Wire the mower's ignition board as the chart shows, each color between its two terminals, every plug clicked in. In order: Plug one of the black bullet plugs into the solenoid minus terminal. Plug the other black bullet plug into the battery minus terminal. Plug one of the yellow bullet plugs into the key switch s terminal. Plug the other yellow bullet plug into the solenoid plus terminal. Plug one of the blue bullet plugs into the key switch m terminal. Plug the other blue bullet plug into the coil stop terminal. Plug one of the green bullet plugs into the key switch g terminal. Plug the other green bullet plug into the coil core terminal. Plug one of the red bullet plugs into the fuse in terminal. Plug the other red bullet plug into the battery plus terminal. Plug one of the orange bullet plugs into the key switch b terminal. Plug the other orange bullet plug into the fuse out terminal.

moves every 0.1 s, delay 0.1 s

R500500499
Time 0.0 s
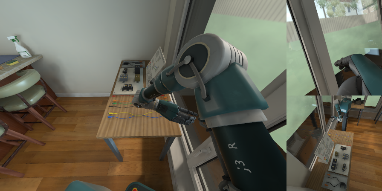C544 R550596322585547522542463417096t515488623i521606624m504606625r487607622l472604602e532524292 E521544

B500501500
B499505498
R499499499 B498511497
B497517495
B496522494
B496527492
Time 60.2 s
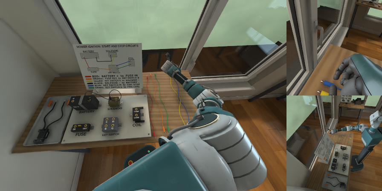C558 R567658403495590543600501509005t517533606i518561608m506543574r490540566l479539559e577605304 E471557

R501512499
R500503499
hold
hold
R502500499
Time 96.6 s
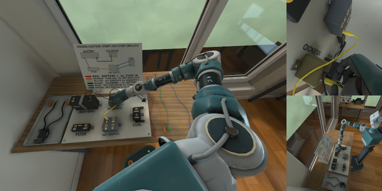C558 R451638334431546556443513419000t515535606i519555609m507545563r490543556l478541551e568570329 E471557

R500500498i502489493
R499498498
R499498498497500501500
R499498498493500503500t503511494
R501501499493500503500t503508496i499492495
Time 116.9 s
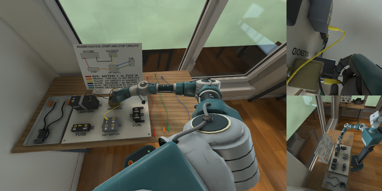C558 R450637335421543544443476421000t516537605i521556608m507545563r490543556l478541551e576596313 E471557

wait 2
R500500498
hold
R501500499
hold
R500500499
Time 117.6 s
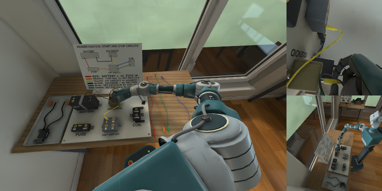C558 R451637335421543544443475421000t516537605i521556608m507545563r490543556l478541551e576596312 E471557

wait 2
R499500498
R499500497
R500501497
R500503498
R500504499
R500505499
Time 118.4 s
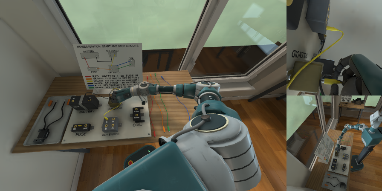C558 R451638335421542544444475421000t516537605i521556608m507545563r490543556l478541551e576596312 E471557

hold
R500503500
hold
hold
Rt504513494i501486492
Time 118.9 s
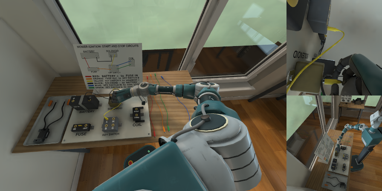C558 R450639335421543543444475421000t515537605i521556608m507545563r490543556l478541551e576597312 E471557

R500503501t504514493i501485491
R500503501i502485490
R499504500t504515492
R499505500
R500507500
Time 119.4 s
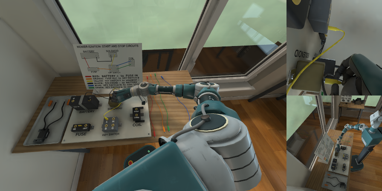C558 R450639335421543543444475421000t515537604i519556608m507545563r490543556l478541551e575597312 E471557

R500508499
R500509499
hold
R501507500
hold
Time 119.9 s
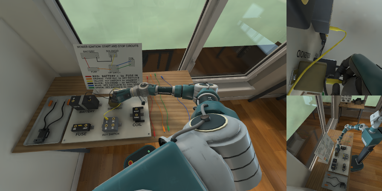C558 R450640335420542543444475421000t514539603i519556608m507545563r490543556l478541551e575598312 E471557

hold
R501503499
R500500499
R500499499500503499500t505512495
R500498498500507498500
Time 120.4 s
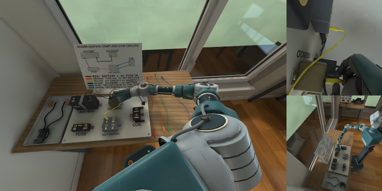C558 R450640335421543544443475422000t515539603i519556608m507545563r490543556l478541551e576597312 E471557

R500498497500511496500
R499498497500515495500
R499498497500517494500t504512495i503485491
R499499497500517495500t504513494i503484490
R499499498500517497500
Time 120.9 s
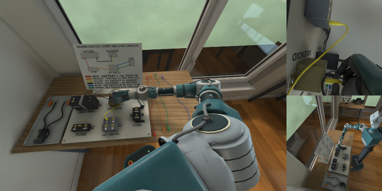C558 R451640335437549560424481437000t515538604i519556608m507545563r490543556l478541551e576592315 E471557

R500499497499517499500t504512494i503486491
R500499497500514500500t504513493i502485490
R500499498500510500500t504514493i503484490
hold
hold
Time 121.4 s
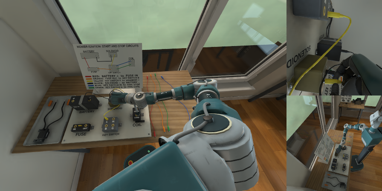C558 R452640335454551573411482457000t515538604i519556608m507545563r490543556l478541551e574595314 E471557

Rt504512494i503486491
Rt503508497i502490494m500500499l501501500
Rt503506498i502492495
R500500498499500504500t503506498
R502501499497500507500
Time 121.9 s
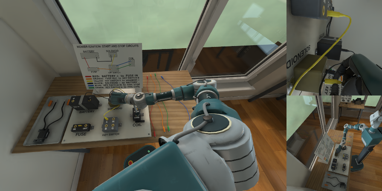C558 R452639335454551573412481457000t515537605i519556609m507545562r490543556l478542551e575596313 E471557

R502503499497500507500t503508497i501491495
R502505500498500506500t503509496i501489493
R501506500t504511495i502488492
R501507500t504512494i503486491
R500509499t504513494i503485491m500500501
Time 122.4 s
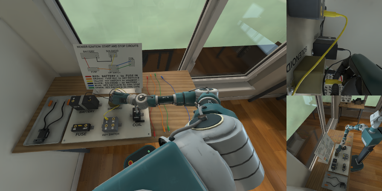C558 R452640336449548571414471458000t515537604i518556608m507545562r490543556l478542551e577602307 E471557

R500510499t505514493i504484489
hold
Rt506513494
hold
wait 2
R501508500
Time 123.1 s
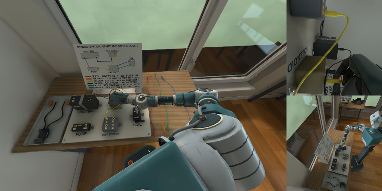C558 R452641336449548571414471458000t514539603i519556608m507545563r490543556l478542551e577603307 E471557

R502508501
R502508501
R502508501
hold
hold
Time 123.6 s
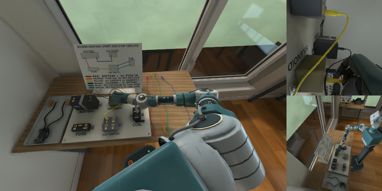C558 R452641337449548571414470458000t514539603i518556608m507545563r490543556l478542551e577603307 E471557

hold
R500508500
R499508501
hold
R499507501
hold
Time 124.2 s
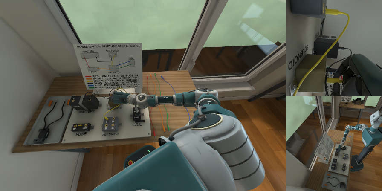C558 R452641337449548571414470458000t514540602i518556608m507545563r490543556l478542551e577603307 E471557

hold
hold
R499507499
R498507499
R498508499
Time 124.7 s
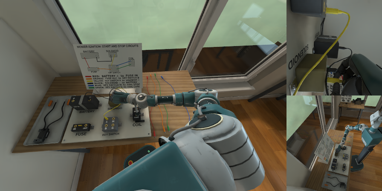C558 R452642337449549571414471458000t514540602i518556608m507545563r490543556l478542551e576603307 E471557

R498506499
hold
R499505499
hold
hold
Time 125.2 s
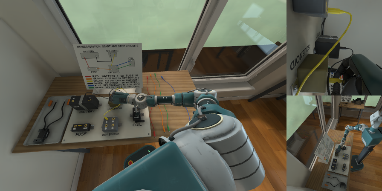C558 R451642338449548571414471458000t514540602i519556608m507545563r490543556l478542551e576604307 E471557

R500503498t505510497i503486491r500500501l500499501
R501501498t504502501i501494496m500499504r500499502l501498502
R501500498t504493504i500505499m500500507r500499505l501498506
R501500496t503490505i499508499m500499510r500498505l501498507
R504498491t503489505i499508499m499500509r500499504
R507495484t500494501i499506500m499500508l500499504
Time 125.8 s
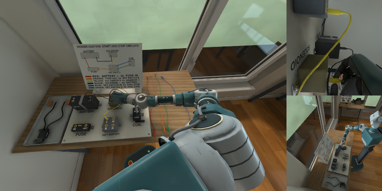C558 R452642336449549571414471458006t517532606i518562607m507544571r490541561l479539557e577603306 E471557

R509488479t500498499i500501500m500500503r500500502l500500502e512491499
R511481478500501501500t500501499m501500500r500500502e514487500
R513476485498504504500m500500498r500500502
R516474493495507507500r500500502
R519469498494511510500
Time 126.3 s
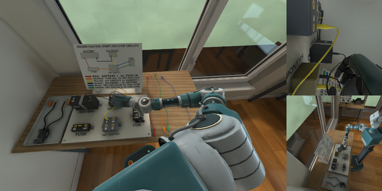C558 R458634328450548572413467462010t518529607i518565607m506544575r490541564l479539560e585599303 E471557

R520465501493514513500r500499501
R520463505491517517500r500499501
R521464510490519520500e513504480
R522468514489521522500e509507481
R523474518488523522500e505510481
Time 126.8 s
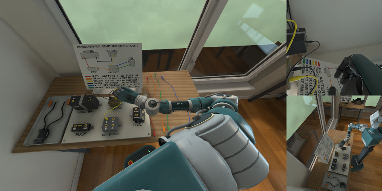C558 R470616332458548577421440494010t518530607i518565607m506544574r490540566l479539560e592599294 E471557

R525482522488523521500e502512482
R528490524488523520500e501511483
R532497526488524519500e502511484
R536502528488524518500e501509486
R538507528487524517500e501508487
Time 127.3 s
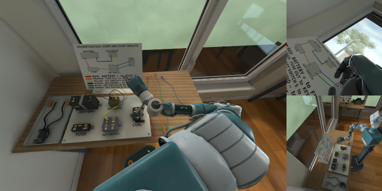C558 R485610344473553580453420537010t518530607i518565607m506544574r490540566l479539560e593605286 E471557

R540510528487524516500e500507488
R542513529487525515500e498508488
R543516529488525514500e497509490
R543520529488525514500e496509492
R543523529488524514500
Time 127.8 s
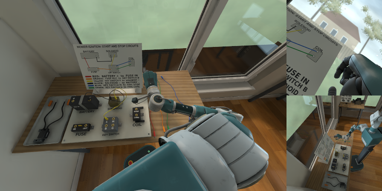C558 R508616359490565575499424565010t518530607i518565607m506544574r490540566l479539560e592608281 E471557

R542525529488524514500
R542527528488524515500e490512496
R540527527488523515500
R539528526488523516500
R537529524488523517500
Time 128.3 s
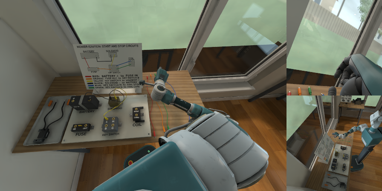C558 R530630373499579562546445570010t518530607i518565607m506544574r490540566l479539560e587615278 E471557

R535529523488522517500e483511505
R531528522488521518500e483509509
R527527521489520519500e481509510
R519525517490518519500e480509510
R513521513492515517500
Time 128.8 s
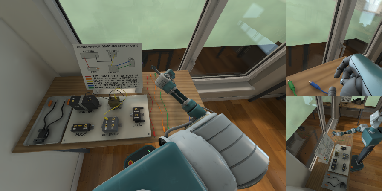C558 R546646384491589545582481553010t518530607i518565607m506544574r490540566l479539560e577620282 E471557

R507514509494511513500
R504509505496507509500
R501504502
hold
hold
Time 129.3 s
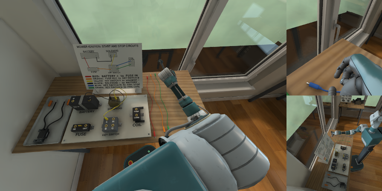C558 R549652388482590540591500541010t518530607i518565607m506544574r490540566l479539560e573622284 E471557

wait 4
R500498499
hold
hold
R499499499
R499500500t500503500i500498501
R496504504t500502499i500498500
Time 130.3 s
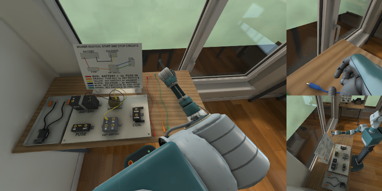C558 R549652388482590540591500542010t518530607i518565607m506544574r490540566l479539560e572622285 E471557

R493508510t500507497i501494497m500500498r500500498l500500498
R491512514t500500499i500498499m500500501r499500500l500500499
R490514515500499500500t500504498i501494498m500500499r500500498l500500498
R492515512t500498502i500501502m500500501r500500501l500500501
R495514509t500501500i500498500l501500500
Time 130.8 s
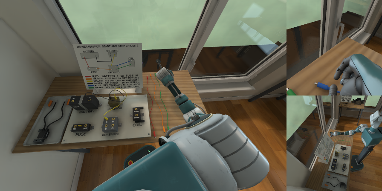C558 R545658394482590539591500542002t518534605i519559606m506543573r490540565l478539558e566622289 E471557

R497513504t499498502i499503502l501500501
R498511501t500498501
R499509499t500498501
R500507499
R500505499
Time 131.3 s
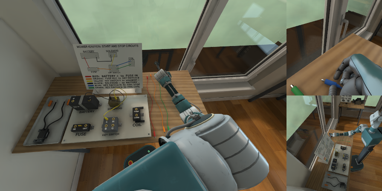C558 R544664396481590540591500542005t518532607i518562608m506543574r490540566l479539559e564623290 E471557

hold
hold
Rt500503500i501497500
Rt500505500i501495500
Ri501495500
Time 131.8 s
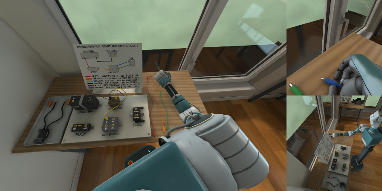C558 R544665396481590540591500542002t518534606i519560608m506543574r490540566l479539559e564623290 E471557

Ri500495500
Rt500498500i500498499
Rt500501498i501497497m500500499r500500499l500500499
Rt500504497i501495496m500500497r500500497l500500497
hold
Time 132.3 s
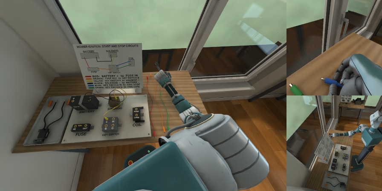C558 R544665396481590540591500542000t518535605i519557607m506543573r490540565l479539558e564623290 E471557

Rt500503499i500497499m500500497r500500497
Rt500501500i500498500m500500497r500500497l501500498
Rm500500497l500501498
Rm500500497r500501498
Rt500502499l500501499
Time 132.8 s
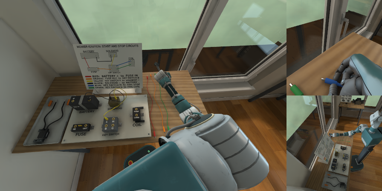C558 R544665396482590540591500542000t518535606i519557608m506544567r490541560l479540555e564623290 E471557

R499499499
R499495499e504497502
R500490499
R500483499
R500477499500499500500
R500473501500494497500
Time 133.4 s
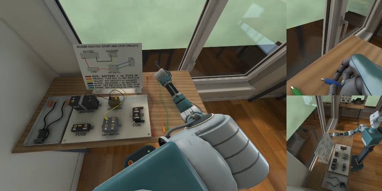C558 R544659396481590539590500543000t518535606i519557608m506544567r490541560l479541554e566622290 E471557

R501470504500489494500
R502463505500485490500
R501456506500481488500e525479511
R500449506501477485500e529473513
R499445506501476484500e529470513
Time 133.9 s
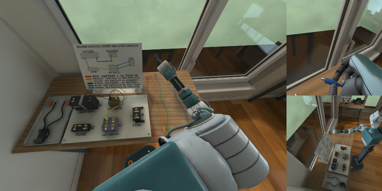C558 R545639400487593535573485567000t518535606i519557608m506544567r490541560l479541554e576613295 E471557

R498444506502476483500e527468514
R497445506502476482500e525466513
R494444504503476481500e523465512
R491445501504475481500t500503499r500501499
R487448498504475481500
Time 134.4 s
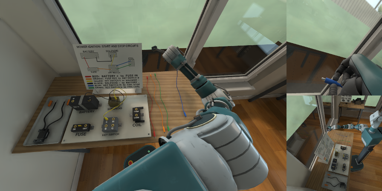C558 R543610403502593537529464589000t518535606i519557608m506544567r490541560l479541554e588595302 E471557

R483451495504475481500i500497499
R477455490505474481500
R472460486506474482500
R467466480506474483500m500501499l500500499
R462472476506473484500t500504498i501496498m500501498r499501498
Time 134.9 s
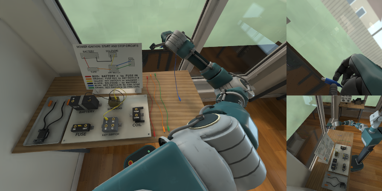C558 R531588399513586549473455585000t518535606i518557608m506544567r490542559l479541554e594581305 E471557

R458479471506473486500t500505498i501495498m500501498l500501498
R454484468506474488500i501495497m500501497r500501498
R449488465507474491500t501506497i501495497r500501498l500501498
R445492463507473493500
R443498465507474496500t501507497i501494497
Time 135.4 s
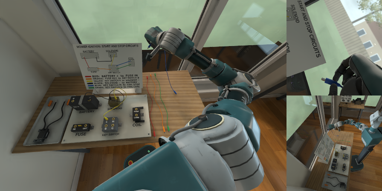C558 R507579383503577563429457556000t518536606i519556608m506545563r490543556l478542551e594578307 E471557

R443503469508476497500
R443508472509477498500
R444509471510478498500
R444510467512478499500
R446510462514478499500
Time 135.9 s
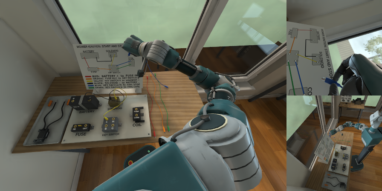C558 R476582368478566572412454515000t518536606i519556608m506545563r490543556l478542551e583588312 E471557

R452514457515479498500
R459517453515480498500
R467524448514481497500
R474531445513482496500t500506498i501495498
R482536444512484495500t500504499i501497499
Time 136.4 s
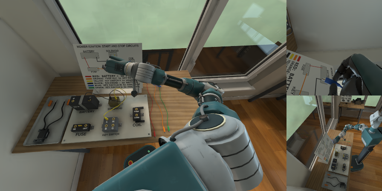C558 R456593344455548575412461472000t518536606i519556608m506545563r490543556l478542551e578598309 E471557

R488538443511485495500t500503499
R493541443510487494500m500499502r500499501l501499501
R496543443510488494500m500499503r500499502l501499502
R499543444509490493500
R501542448509493491500
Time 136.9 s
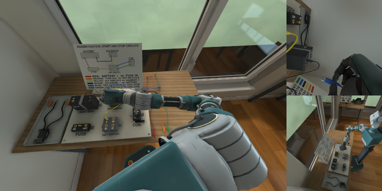C558 R452614315443540572418478447000t518536606i519556608m506544566r490542558l479541553e580608298 E471557

R501539458509496491500
R500534469509499491500
R500527480507501492500
R500519487506502493500
R500510493
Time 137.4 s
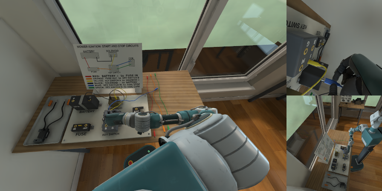C558 R452630301447537576418498443000t518536606i519556608m506544566r490542558l479541553e578617288 E471557

Rm500500501r500500501l500500501
hold
hold
R499500499
hold
